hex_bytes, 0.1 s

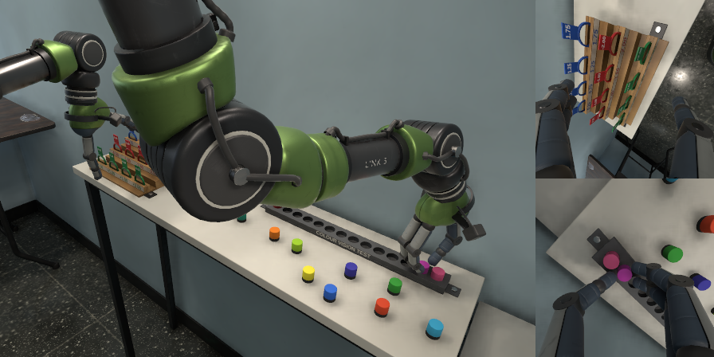R 294 433 504, -4 100 -1, -95 -4 -31, 21, tips 0 -20 145, 12 18 146, -12 18 146. L -349 373 801, 21 88 43, -40 48 -78, 126, tips 0 75 145, 12 -74 147, -12 -74 147. Base. Camera 472, 2 48 88, 100 -3 0

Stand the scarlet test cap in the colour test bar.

84689179380681B807B6B8008008008007F38018007F3801800800800800800800000800800800800800800800800800800800800
